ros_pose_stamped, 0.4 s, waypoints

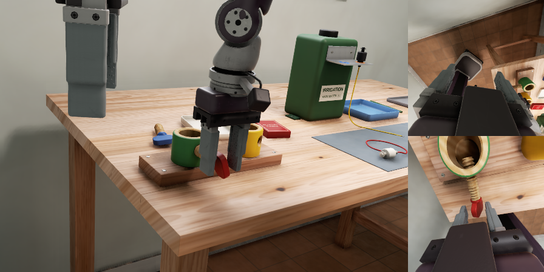R 426 -98 913, 1 0 -100, -58 -81 0, 42. L 471 176 1079, 0 0 -100, 48 -88 0, 94. Camera 248 486 1172, 32 -89 -33, -92 -37 10
right_pose: {position: {x: 0.4262, y: -0.0979, z: 0.9130}, orientation: {x: 0.952, y: -0.307, z: 0.003, w: 0.000}}
right_gripper: {position: 0.0422}
left_pose: {position: {x: 0.4708, y: 0.1764, z: 1.0790}, orientation: {x: -0.969, y: -0.248, z: 0.002, w: 0.002}}
left_gripper: {position: 0.0940}

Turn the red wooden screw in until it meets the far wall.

right_pose: {position: {x: 0.4033, y: -0.1298, z: 0.9297}, orientation: {x: 0.951, y: -0.309, z: 0.001, w: -0.002}}
left_pose: {position: {x: 0.4701, y: 0.1761, z: 1.0794}, orientation: {x: -0.970, y: -0.244, z: 0.000, w: 0.003}}
